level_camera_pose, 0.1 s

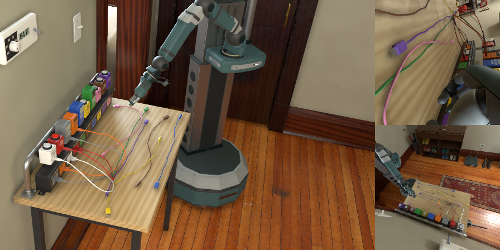R -145 1156 1904, -52 85 13, -24 0 -97, 17, tips 17 24 106, 17 69 108, 6 44 74. Base. Camera 1216, 6 55 83, 99 -11 0
R464789726448585513476500403017t500500500i500500500m500500500 B500500500

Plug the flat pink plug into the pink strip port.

Ri500501501 B492500499
